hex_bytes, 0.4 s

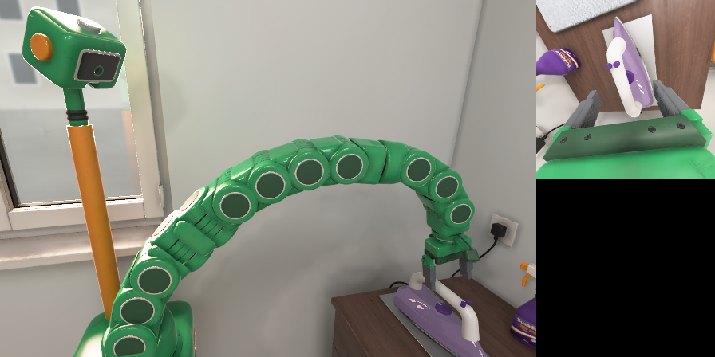R 471 472 645, 21 98 5, -96 22 -17, 92. Camera 674, 0 29 96, 100 0 0

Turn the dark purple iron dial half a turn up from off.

9CFA6671FA177CF722045
